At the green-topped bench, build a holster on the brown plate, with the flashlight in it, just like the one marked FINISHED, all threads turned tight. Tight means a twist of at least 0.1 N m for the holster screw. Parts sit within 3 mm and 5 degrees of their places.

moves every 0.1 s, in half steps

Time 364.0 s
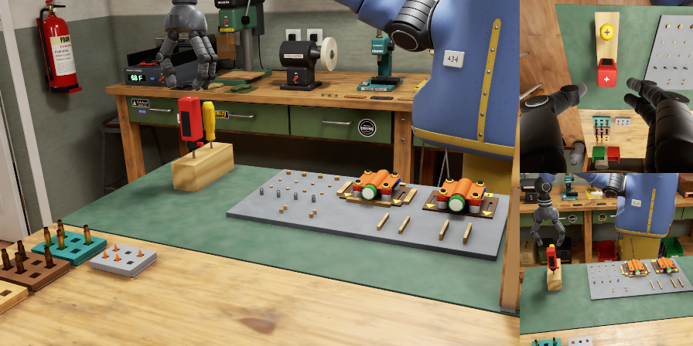C520 R450557595494599488587500450067t500454676i515544678m485543678e493469708

hold
R504498499
hold
hold
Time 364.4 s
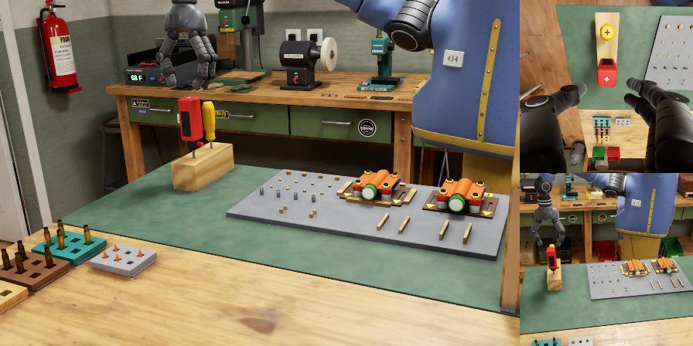C520 R450557595494599488587500450067t500454676i515544678m485543678e493468707

R529496495t500504500i500496500m500496500
R556496490503500499500t500512500i500488500m500488500
R580496486t500512500i500488500m500488500e514476494
R598498483503498499500t500512500i500488500m500488500e523462493
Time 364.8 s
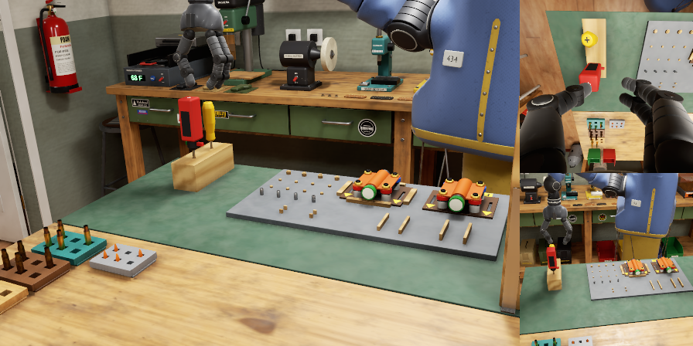C520 R463557593494599490587500450046t500465677i515534678m485533678e495465707

R609500482503498499500t500512500i500487500m500487500e516474490
R610506483503498497500t500508500i500493500m500493500e505490491
R609510482t500505499i500495499m500495499e500496487
R609512482503500497500t500503500i500496500m500496500e499496483
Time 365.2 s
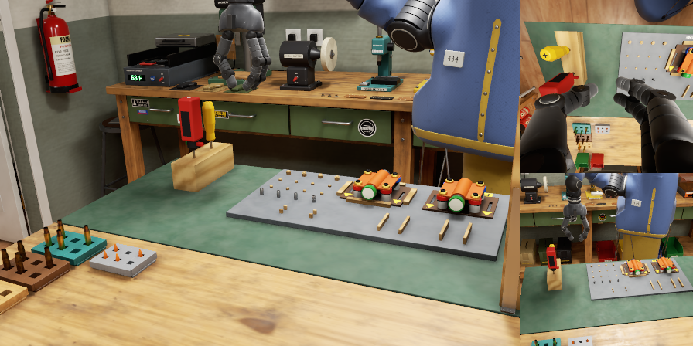C520 R487559589494600492587501451027t500474676i515524678m485524678e498460705

R609516482t500504499i500496499m500496499e498496479
R609520480501498496500t500511497i500491498m500491498e498496474
R609522480501498496500t500501500i500499500m500499500e495496469
R609526482503498497500t500505499i500495499m500495499e495498463
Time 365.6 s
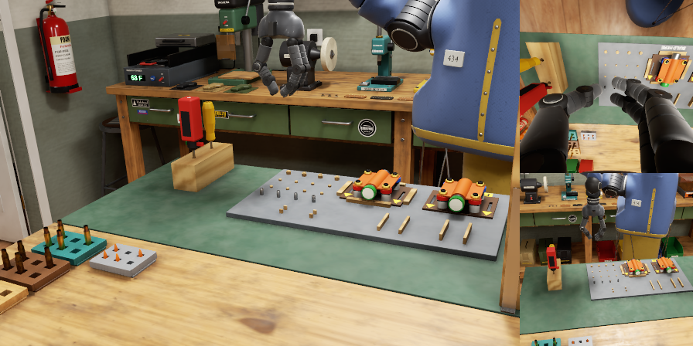C520 R510564585495600494588501452016t500480675i515519677m485519677e499457698

R607532482t500496502i500503501m500503501e495500456
R604538483501500496500i500502501e484514451
R602542482502500494500e478522443
R598548481504498495500e483516434
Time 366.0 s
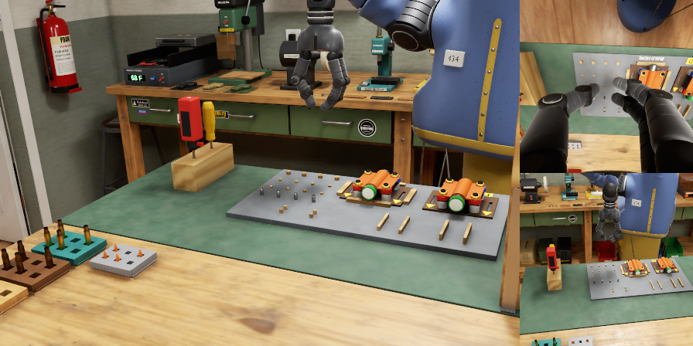C520 R532573582497600496588501452020t500478676i515520678m485520678e497457685

R596554482e490512425
R594558482501498496500e491516424
R589566484501498496500e491524417
R582572486503500497500e491530411
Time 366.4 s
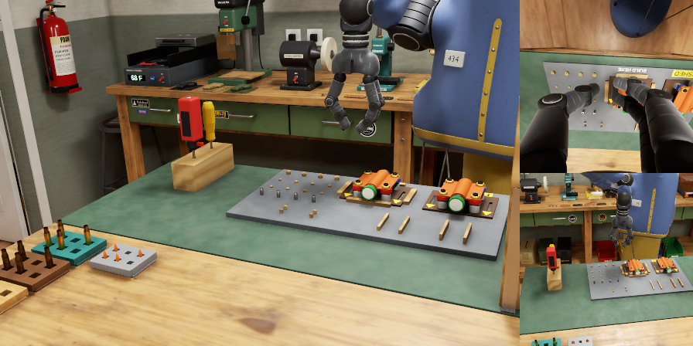C520 R552587579497600498588501453020t500478676i515520678m485521678e497459665

R571574487503500497500e488536412
R560570490501498496500e489540421
R546558494e492538441
R533542496501500498500e492530458
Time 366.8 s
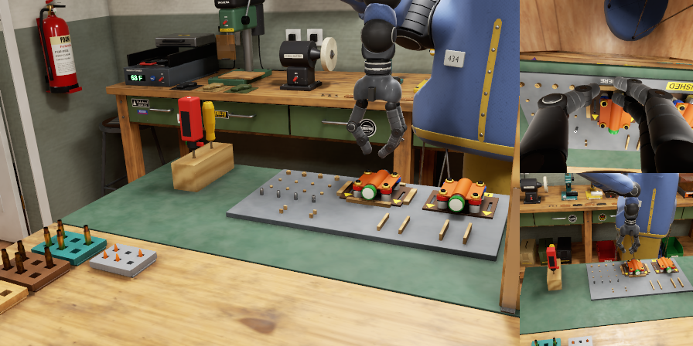C520 R563602577499600500589501454020t500478676i515521678m485521678e496465646

R519522500
hold
hold
hold
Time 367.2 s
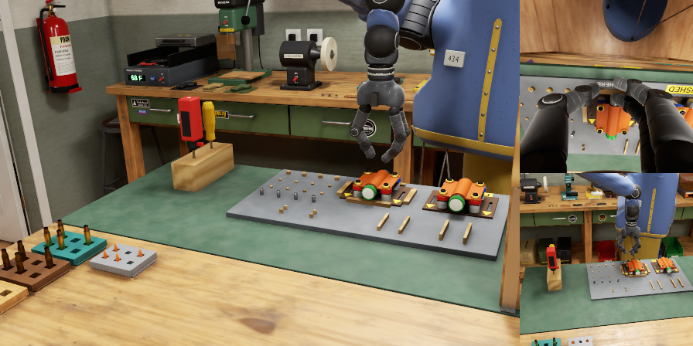C520 R564604577499600500589501454020t500478676i515521678m485521678e496467643

R503516499
R503536499
R503540499501498498500
R501532498
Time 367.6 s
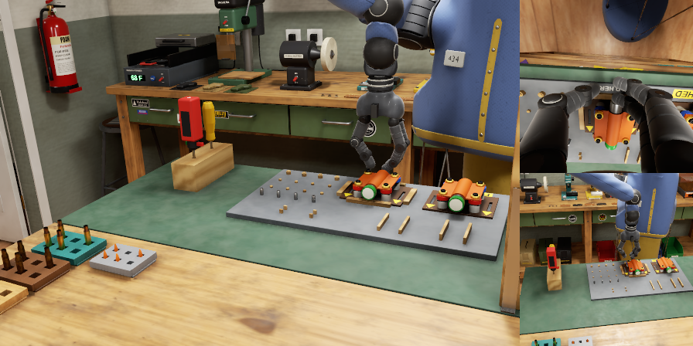C520 R564611576501600501589500454020t500478676i515521678m485521678e494472640

R501516498
R501502496
R501498496
R501498496e502498501
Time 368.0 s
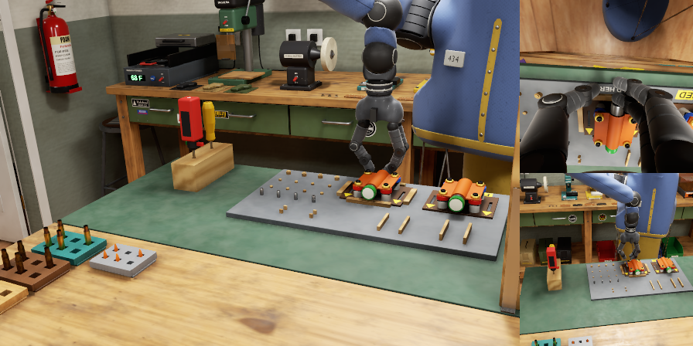C520 R564612576500600500589500454020t500478676i515521678m485521678e493474639

R500498494e502498501
hold
R501498498
hold
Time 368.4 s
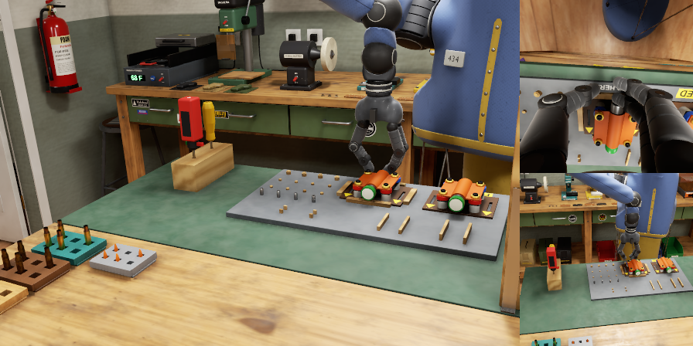C520 R563612575501600500589500454021t500478676i515521678m485521678e494474639

R504496501
R505490504
R505472504
R504450499
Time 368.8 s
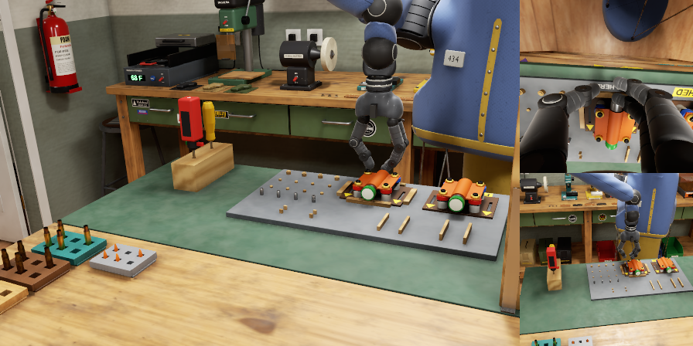C520 R564608576500600500589500454021t500478676i515521678m485521678e494472640

R501424492e517454539
R493410481e522446543
R483422461
R475446446
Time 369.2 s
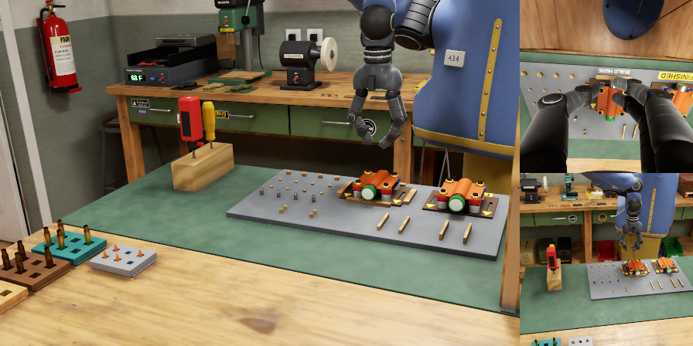C520 R561592570500600500589500454021t500478676i515521678m485521678e498462647

R475472446
R482490458
R492498479499500502500
hold
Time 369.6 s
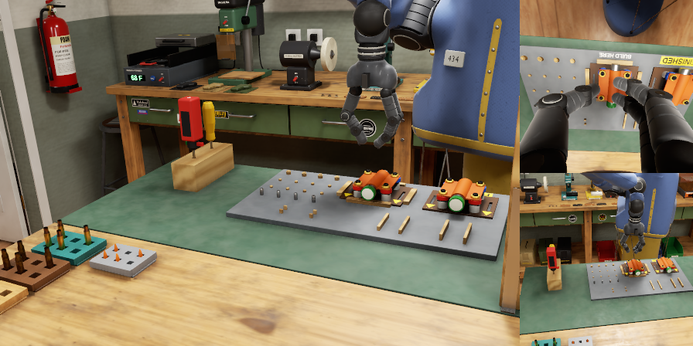C520 R557590562500600501589500454021t500478676i515521678m485521678e499461645

hold
hold
R509480499t500496500i500505500m500504500e508488507
R516460497t500487500i500513500m500513500e515476511
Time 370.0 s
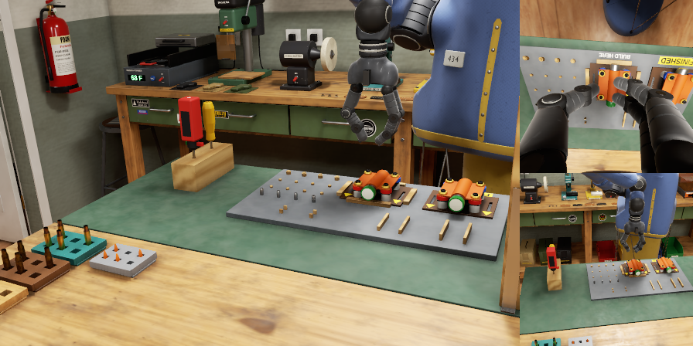C520 R558587562500600500589500454025t500476676i515523678m485523678e500460645

R522450497t500480500i500521500m500521500e515474513
R522450497t500479500i500521500m500522500e515476513
R520452498i500515500
R518456497
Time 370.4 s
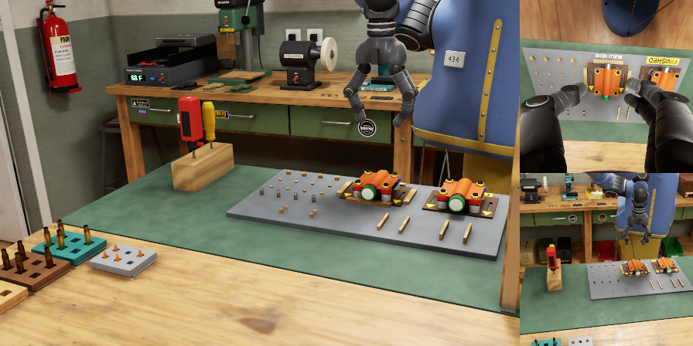C520 R562576562500600500589500454069t500454677i515545678m485545678e505453648

R511474497
hold
hold
hold
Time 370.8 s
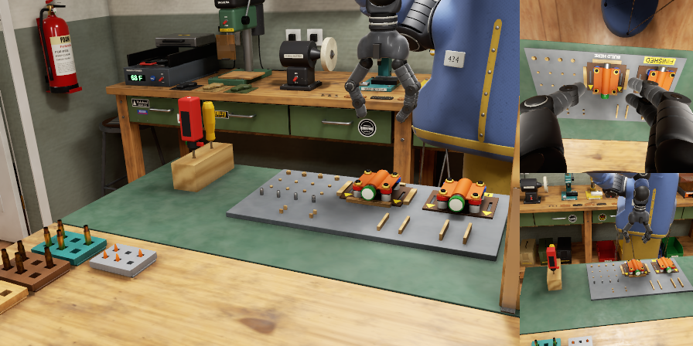C520 R562574561500600500589500454071t500453677i515546678m485546678e506452648

hold
hold
hold
hold
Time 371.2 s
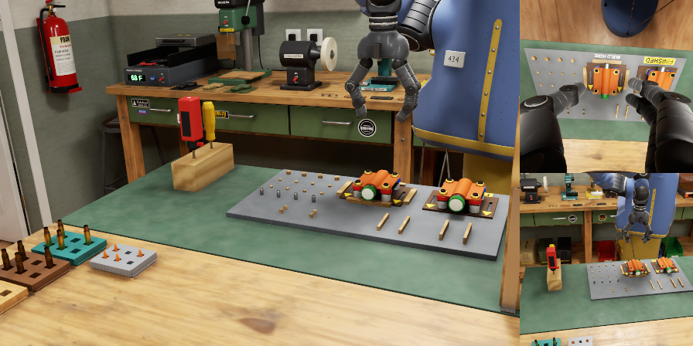C520 R563574561500600500589500454071t500453677i515546678m485546678e506452648

hold
hold
hold
hold
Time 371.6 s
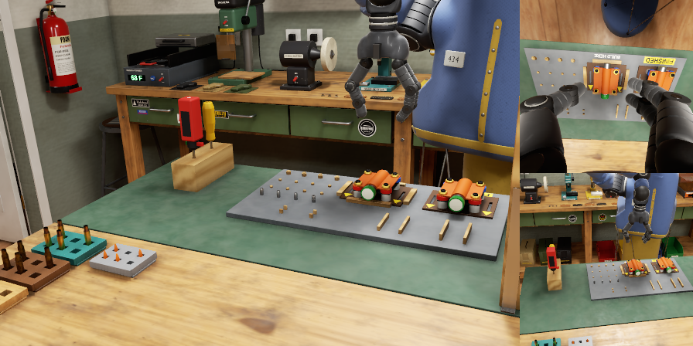C520 R562574561500600500589500454071t500453677i515546678m485546678e506452648

done
